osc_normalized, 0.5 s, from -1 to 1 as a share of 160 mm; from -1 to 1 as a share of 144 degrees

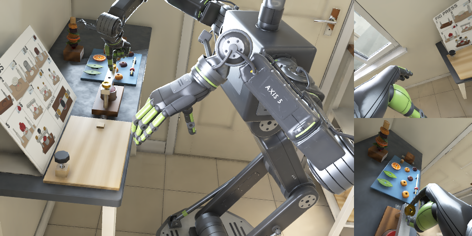R 415 -326 120, 0 -2 -100, -45 -89 1, 14, tips 13 26 124, 16 65 125, 7 44 64, -10 41 57, -21 41 52. L 407 359 325, 0 -1 -100, -100 0 0, 96, tips 15 12 123, 21 -106 124, 4 -106 125, -13 -107 122, -28 -104 102. Base. Camera 613 987 806, -28 -78 -56, -96 26 13

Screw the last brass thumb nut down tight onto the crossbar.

[0.003, 0.008, -0.002, -0.003, -0.005, -0.419, 1.00, 0.007, 0.005, -0.001, 0.000, 0.000, 0.000, 0.000, 0.006, -0.006, -0.003, 0.005, -0.007, -0.003, 0.008, -0.011, 0.001, -0.003, 0.000, 0.000, 0.000, 0.000, -1.00, 0.000, 0.000, 0.000, 0.000, 0.000, 0.000, 0.000, 0.000, 0.000, 0.000, 0.000, 0.000, 0.000, 0.000, 0.000, 0.000, 0.000, 0.000]
